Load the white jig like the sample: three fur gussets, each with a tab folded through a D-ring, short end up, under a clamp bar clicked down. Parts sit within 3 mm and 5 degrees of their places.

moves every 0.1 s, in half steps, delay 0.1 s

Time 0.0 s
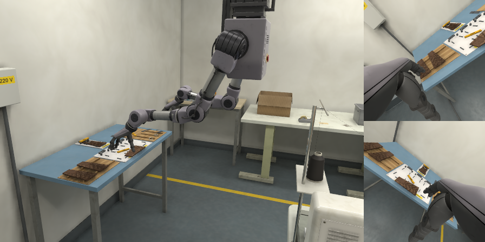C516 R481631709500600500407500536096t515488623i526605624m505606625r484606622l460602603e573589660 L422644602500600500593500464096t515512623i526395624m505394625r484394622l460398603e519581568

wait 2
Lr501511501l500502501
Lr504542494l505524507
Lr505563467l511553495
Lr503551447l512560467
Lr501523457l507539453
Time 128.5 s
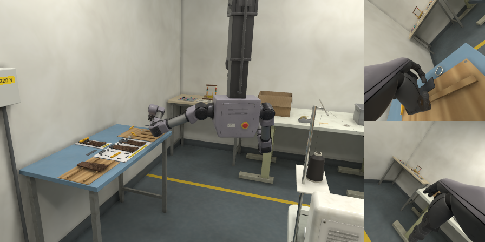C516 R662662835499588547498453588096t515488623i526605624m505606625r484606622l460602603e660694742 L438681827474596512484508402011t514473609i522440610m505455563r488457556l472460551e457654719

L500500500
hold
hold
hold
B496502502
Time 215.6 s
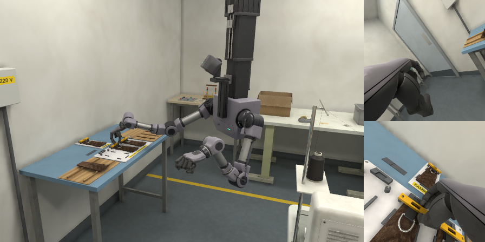C516 R378687739501600498405501533022t514527623i522564624m505564624r488542557l472540552e480659737 L502662568458588479579547540023t515480608i523428609m505456574r489460566l473463560e584694613

R500494500r500499506l500499505
R500486500
R500474500
R500462500
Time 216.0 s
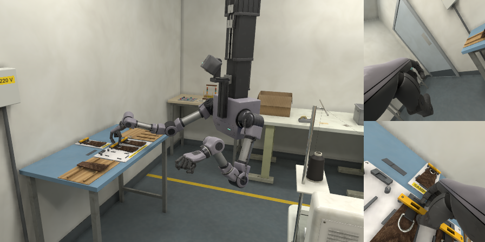C516 R379686738500600498405501533029t515525624i522569625m505569625r489540564l473537558e480658737 L502662568458588479579547540023t515480608i523428609m505456574r489460566l473463560e584694613

R499458503
R499466503
R500480500
R502492499
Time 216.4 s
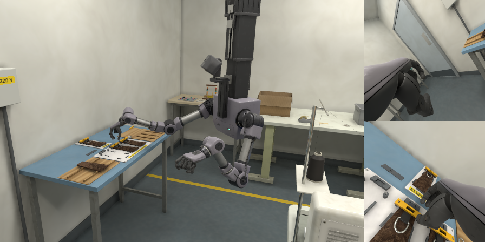C516 R378678739500600498405501533028t515525624i522568625m505569625r489540566l473537559e479655737 L502662568458588479579547540023t515480608i523428609m505456574r489460566l473463560e584694613

hold
R500500500
hold
R501500497500496500500t500497500i500503500m500503500
R502500495500490500500t500493500i501507500m500507500
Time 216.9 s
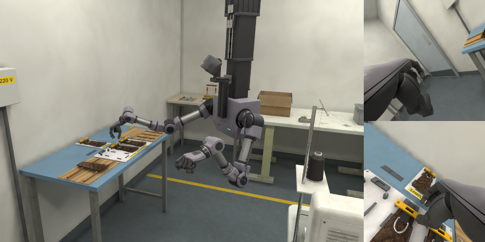C516 R379677739501600498405501533028t515525624i522568625m505569625r489540566l473537559e478655737 L502662568458588479579547540023t515480608i523428609m505456574r489460566l473463560e584694613

R505502493500484500500t500490500i501510500m500510500
R508502489500476500500t500489500i501511500m500511500
R509500486500470500500t500488500i501511500m500511500
R510498484501466502500t500488500i501511500m500511500
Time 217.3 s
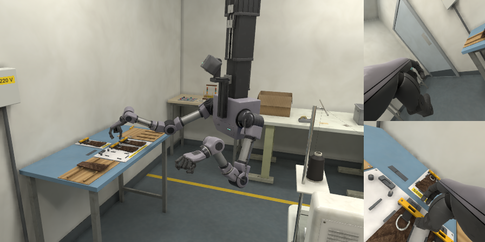C516 R380677737501600498402501521048t515516624i523578626m505579625r489540566l473537559e479657738 L502662568458588479579547540023t515480608i523428609m505456574r489460566l473463560e584694613

R510500484500464500500t500488500i501511500m500511500
R510502484500464500500t500489500i501511500m500511500
R510500484500464500500t500490500i501509500m500510500
R511500483500464500500m500506500
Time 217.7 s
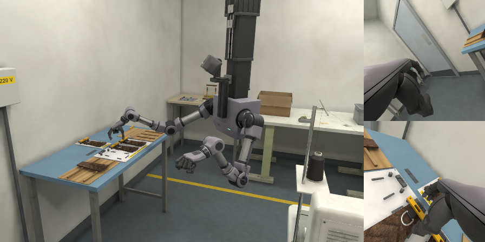C516 R382677733501600499400501494076t515501624i525593626m505592625r489540566l473537559e480659741 L502662568458588479579547540023t515480608i523428609m505456574r489460566l473463560e584694613

R511500483500464500500
R511500483500464500500
R510500484500464500500
R510500484500464500500
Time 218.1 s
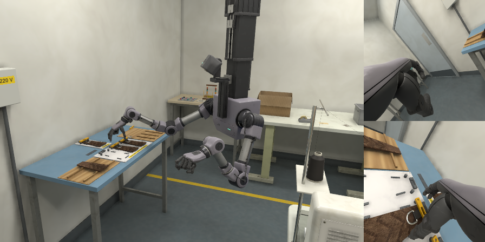C516 R384677730501600500406501467088t515495624i525598626m505598625r489540566l473537559e480659744 L502662568458588479579547540023t515480608i523428609m505456574r489460566l473463560e584694613

R511500483498464501500
R511500483498464501500
R510502484500464500500
R510500484500464500500
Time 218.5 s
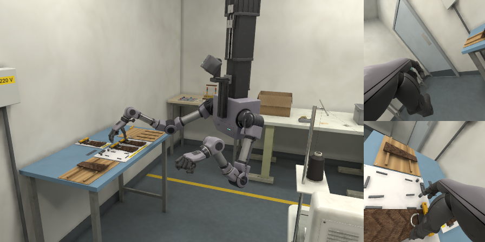C516 R386677726500600500418500442088t515495624i525598626m505598625r489540566l473537559e480658746 L502662568458588479579547540023t515480608i523428609m505456574r489460566l473463560e584694613

R511500483500464500500
R511500483500464500500
R510500484500464500500
R510500484500466500500
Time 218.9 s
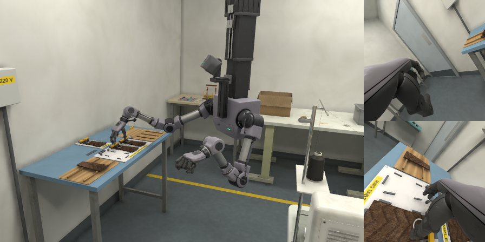C516 R389677722500600500437500422088t515495624i525598626m505598625r489540566l473537559e478654745 L502662568458588479579547540023t515480608i523428609m505456574r489460566l473463560e584694613

R509500486500470500500
R507500487500476500500
R506500490499480498500
R503500494499486498500
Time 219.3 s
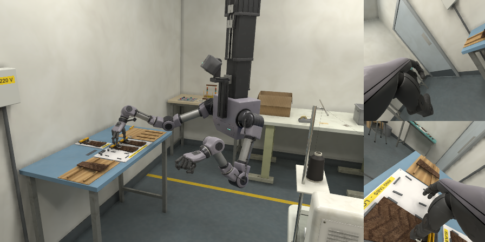C516 R391677719500600500457500410088t515495624i525598626m505598625r489540566l473537559e476650743 L502662568458588479579547540023t515480608i523428609m505456574r489460566l473463560e584694613

R503500496500492500500
hold
hold
hold
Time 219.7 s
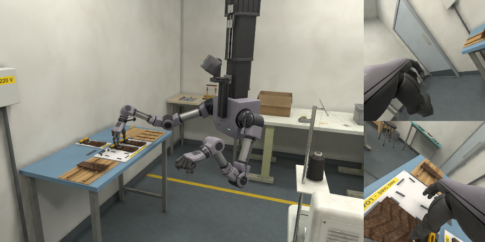C516 R391677718500600500463500407088t515495624i525598626m505598625r489540566l473537559e475648743 L502662568458588479579547540023t515480608i523428609m505456574r489460566l473463560e584694613

hold
B502502500
B508507500
B517515500
B525523500
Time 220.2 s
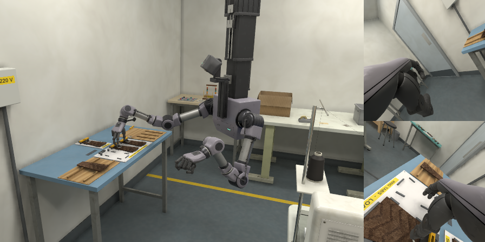C516 R391677717500600500463500407088t515495624i525598626m505598625r489540566l473537559e474648741 L502662567458588479579547540023t515480608i523428609m505456574r489460566l473463560e583694612

B533530500
B538534501
B543538501
B547542500
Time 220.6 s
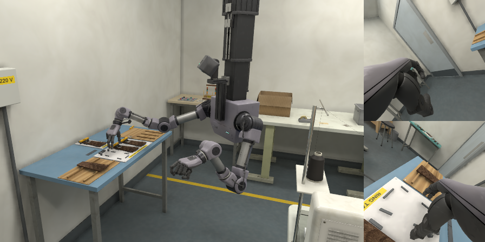C516 R384677699500600500463500407088t515495624i525598626m505598625r489540566l473537559e468648724 L495662549458588479578547540023t515480608i523428609m505456574r489460566l473463560e577694595

B549543500
B549543501
B546542501
B544540500
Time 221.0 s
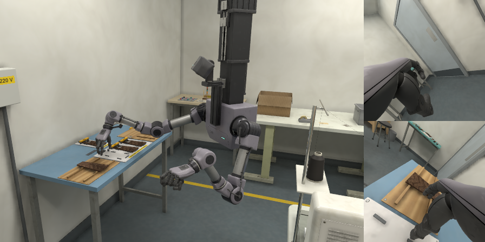C516 R374677672500600500464500407088t515495624i525598626m505598625r489540566l473537559e458648698 L485662522458588478578547540023t515480608i523428609m505456574r489460566l473463560e567694569

B538535500
B533530500
B526523500
B518516501
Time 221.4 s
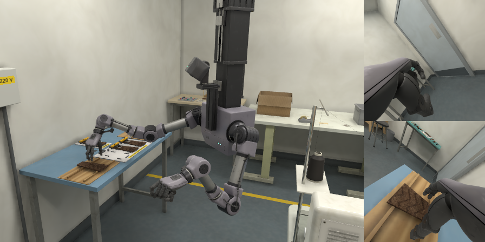C516 R365677650500600500464500407088t515495624i525598626m505598625r489540566l473537559e449648675 L476662500458588479578547540023t515480608i523428609m505456574r489460566l473463560e558694546

B510508501
hold
hold
hold
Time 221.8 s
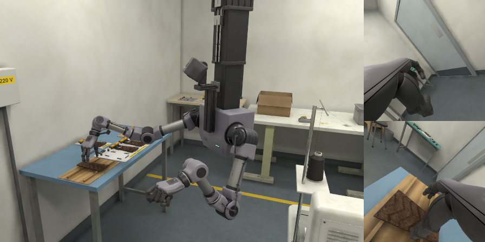C516 R363677643500600500464500407088t515495624i525598626m505598625r489540566l473537559e447648669 L474662494458588478578547541023t515480608i523428609m505456574r489460566l473463560e556694540

hold
hold
hold
hold
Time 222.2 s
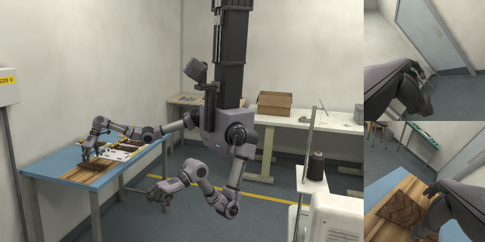C516 R363677644500600500464500407088t515495624i525598626m505598625r489540566l473537559e447648669 L474662494458588478578547541023t515480608i523428609m505456574r489460566l473463560e556694540

R501514502
R501528502
R502538504
R502540504498500501500
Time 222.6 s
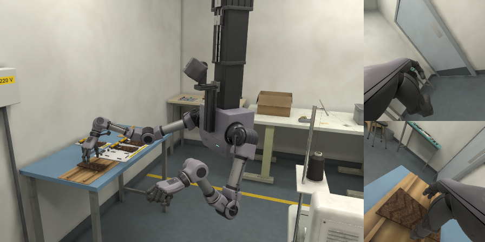C516 R363679644500600500464500407088t515495624i525598626m505598625r489540566l473537559e447649669 L474662494458588478578547541023t515480608i523428609m505456574r489460566l473463560e556694540

R501532502
R500524500
R500518500
R500512500
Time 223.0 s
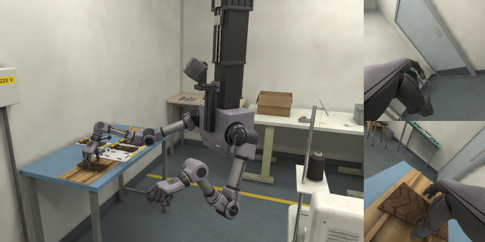C516 R363687645500600499464499407088t515495624i525598626m505598625r489540566l473537559e448652670 L474662494458588479578547541023t515480608i523428609m505456574r489460566l473463560e556694540

R500506500
hold
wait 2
Rt500503500i500497500m500497500
Rt500505500i500496500m500495500
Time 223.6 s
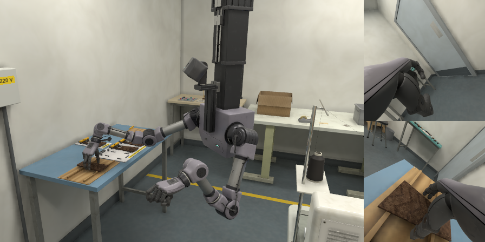C516 R363689645500600499464499407088t515495624i525598626m505598625r489540566l473537559e449653670 L474662494458588478578547541023t515480608i523428609m505456574r489460566l473463560e556694540

Ri500496500
Rt500504500i500496500m500495500
Rt500504500i500496500m500495500
Rt500505500i500496500m500495500
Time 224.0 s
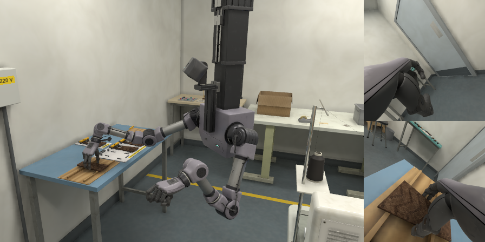C516 R363689645500600499464499407078t515500624i525593626m505593625r489540566l473537559e449653670 L474662494458588478578547541023t515480608i523428609m505456574r489460566l473463560e556694540

Ri500496500m500495500
Rt500499500i500501500m500499500
Rt500505500i500499500m500498499
Rt501511500i500496500m500496499r500501498l500500498
Rt501515500i500494500m500494499r500500497
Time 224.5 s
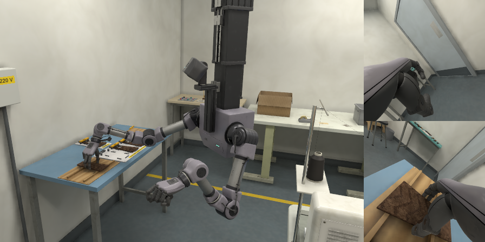C516 R363689645500600499464499407073t515502624i525591626m505589625r489540565l473537559e449653670 L474662494458588478578547541023t515480608i523428609m505456574r489460566l473463560e556694540

Rr500500497l500500497
Rt500514500i499492500m500492499r500500497
Rr500500497l500500498
R500496500l500500498
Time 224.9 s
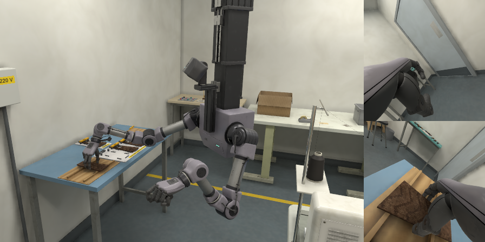C516 R363689645500600499464499407071t515504624i524590625m505589625r489540562l473537556e449653670 L474662494458588478578547541023t515480608i523428609m505456574r489460566l473463560e556694540

R500488500t501515500m500492500r500501497l500500498
R498480501
R498474501r500501497l500501498
R505466509
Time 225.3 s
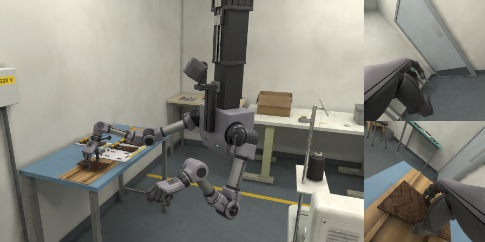C516 R363686645500600499464499407071t514504624i524590625m505588625r488541558l473538554e448652670 L474662494458588478578547541023t515480608i523428609m505456574r489460566l473463560e556694540

R512462523
R524470546499500498500t502515500r500501499l500501498
R534488570
R543502586501500497500
